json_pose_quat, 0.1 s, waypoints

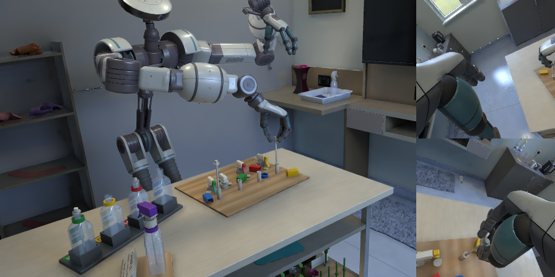R 729 88 164, 0 0 -100, 64 77 0, 13, tips 21 39 153, 34 73 154, 9 73 154. L 545 365 467, 0 0 -100, -100 0 0, 119, tips 21 14 152, 30 -130 154, 6 -130 154. Base. Camera 1637 -1059 656, -72 63 -31, 68 73 -9
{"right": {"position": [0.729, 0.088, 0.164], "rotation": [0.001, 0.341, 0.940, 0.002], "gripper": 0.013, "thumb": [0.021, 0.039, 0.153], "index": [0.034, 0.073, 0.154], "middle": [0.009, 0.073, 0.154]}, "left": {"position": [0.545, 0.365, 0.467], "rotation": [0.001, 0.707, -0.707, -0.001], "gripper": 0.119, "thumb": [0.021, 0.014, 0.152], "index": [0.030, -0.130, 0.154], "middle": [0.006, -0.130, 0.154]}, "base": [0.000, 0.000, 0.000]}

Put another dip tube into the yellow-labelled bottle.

{"right": {"position": [0.729, 0.086, 0.226], "rotation": [-0.003, 0.345, 0.938, 0.000], "gripper": 0.001, "thumb": [0.021, 0.045, 0.152], "index": [0.033, 0.070, 0.153], "middle": [0.009, 0.069, 0.153]}, "left": {"rotation": [0.000, 0.707, -0.707, 0.000]}}
